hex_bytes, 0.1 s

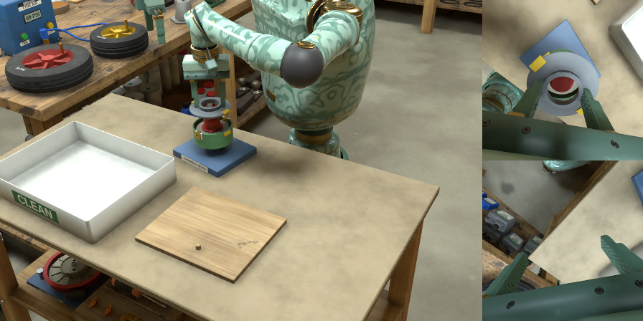R -272 585 1576, 0 100 0, 40 0 -92, 110. L -107 662 1278, 0 100 0, -100 0 2, 56. Base. Camera 826, -2 55 83, 100 4 0

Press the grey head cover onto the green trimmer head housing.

8008008008008008000007F380183A800800800950800800800
